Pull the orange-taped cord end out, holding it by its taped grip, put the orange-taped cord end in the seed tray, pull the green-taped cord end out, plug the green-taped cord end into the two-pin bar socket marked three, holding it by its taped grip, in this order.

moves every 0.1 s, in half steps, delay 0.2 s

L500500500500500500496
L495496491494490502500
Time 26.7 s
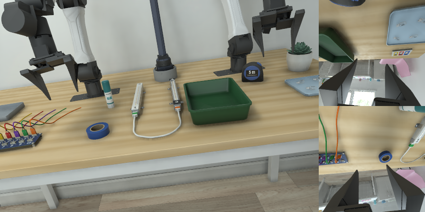C524 R425550410522589461595489529075 L582549427490582444596494474075

L488492478484474502491
L466486466472460504500
L435478453458450505490
L405472449447448510500
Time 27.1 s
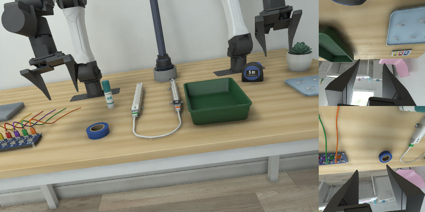C524 R425550410522589461595489529075 L581549427491582443597494476062

L382468447442448514490
L369476453444452515500
L361492463450458516494
L355510480469464515500
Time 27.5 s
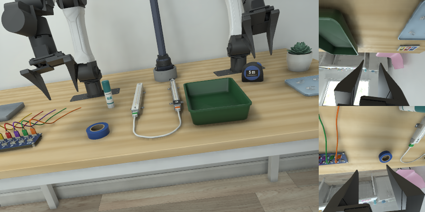C524 R425550410522589461595489529075 L564547423497569428599494490042

L353528495492472510497
L350546506521478507500
L347550515545484504500
L343534510553486504500
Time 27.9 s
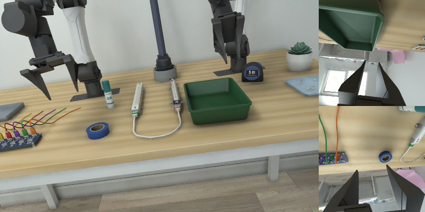C524 R425550410522589461595489529075 L542551423499564423600497495033

L341526504554486506497
L352534503553488504500
L365544506552490502500
L388546506544494500500
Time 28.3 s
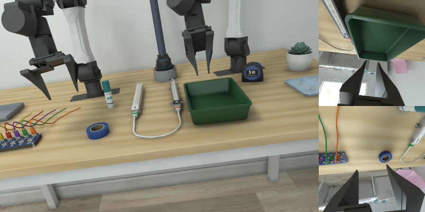C524 R425550410522589461595489529075 L519554420499577437600500498030

L413542501535496501500
L440530500523498500500
L464518497513500501500
L479508498
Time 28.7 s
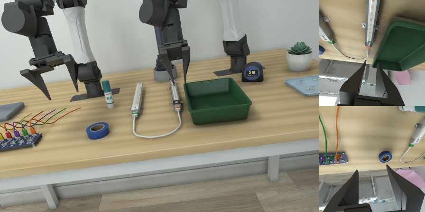C524 R425550410522589461595489529075 L505559418499586449600500499030

hold
hold
hold
L491506498502500499500
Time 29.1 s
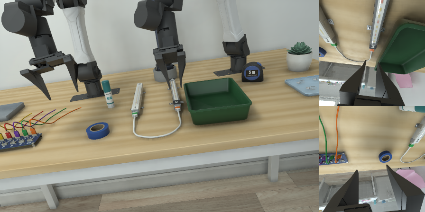C524 R425550410522589461595489529075 L503560418499587451600501499030

L492516479498494501500
L490530457494488502496
L489552445494484502500
L486572440494482500500
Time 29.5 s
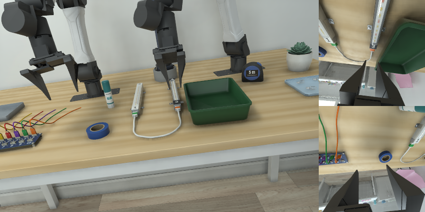C524 R425550410522589461595489529075 L503561418500587451600500500026

L494582450498484499500
L504584468499488496500
L507572481501492496500
L508560492
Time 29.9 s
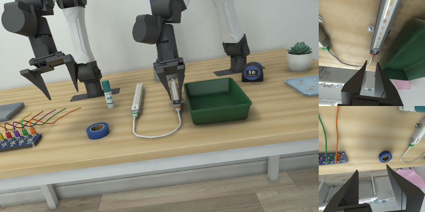C524 R425550410522589461595489529075 L503569413504588452600498505026

L514552498503496495500
L515542502
L515532500503496495500
hold
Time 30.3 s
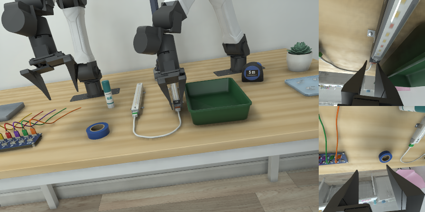C524 R425550410522589461595489529075 L503575413505588453600497506026

hold
hold
L510520497501496496474
hold
hold
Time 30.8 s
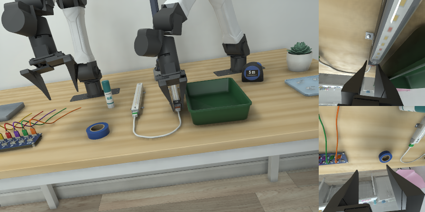C524 R425550410522589461595489529075 L503576413506588453600497506024

hold
L505508480494496500500
L494486448482494503500
L487466416471492508500
L484450390458486512500
L483434364446482515500
L485416338434476518500
L485398315423470523500
L486378290412464526500
L486380297414466526500
L484400322425472521500
L484422357440480516500
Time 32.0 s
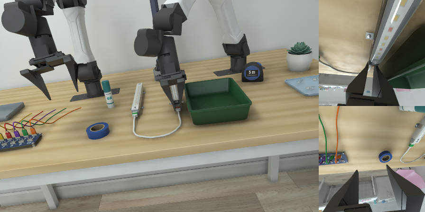C524 R425550410522589461595489529075 L503576411506588452600497507015

L484446405462490513500
L490490492496504501500
L496520536
hold
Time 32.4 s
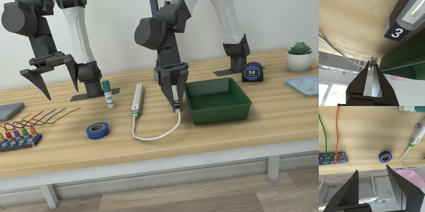C524 R425550410522589461595489529075 L502567394505574433598508516015

L502520531513508494500
hold
hold
hold
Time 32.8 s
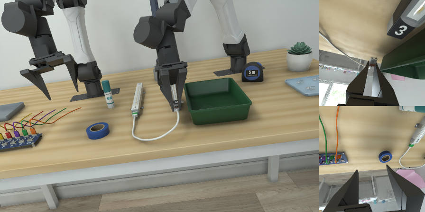C524 R425550410522589461595489529075 L501568397504576436599506513015

hold
L502480506494510493500
L502448499481520493500
L511422501477540492500
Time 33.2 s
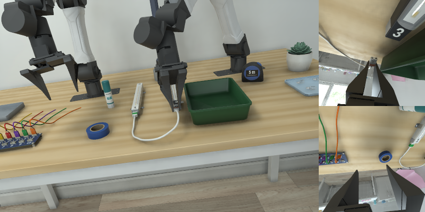C524 R425550410522589461595489529075 L501568397504577436599506513015

L525402508478562494500
L548404518489586499500
L573426525507602502500
L605466529519598501500
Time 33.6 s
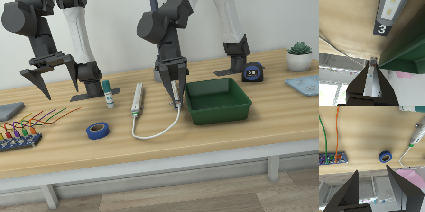C524 R425550410522589461595489529075 L504562400496574433600502496015

L629504533528586495500
L621522531527562493500
L599524529523542494500
L566512521515522496500
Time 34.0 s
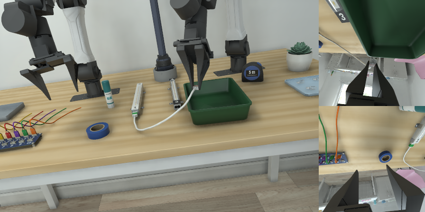C524 R425550410522589461595489529075 L519557399478577441595503468015

L541500512508508498500
L522494511502502499500
hold
hold
